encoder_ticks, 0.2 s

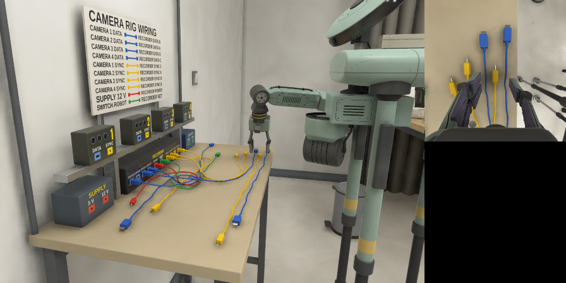R joints 113 104 -69 132 99 -102 111, 463 -291 48, -1 -27 -96, -100 1 0, 56. Torso joints 579. Base. Camera 336 999 381, 25 -94 -23, -97 -26 0
3329,3231,1257,3546,3178,891,3315,56,579,0,0,2048

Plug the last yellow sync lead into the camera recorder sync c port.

3328,3218,1233,3559,3155,901,3329,19,579,0,0,2048
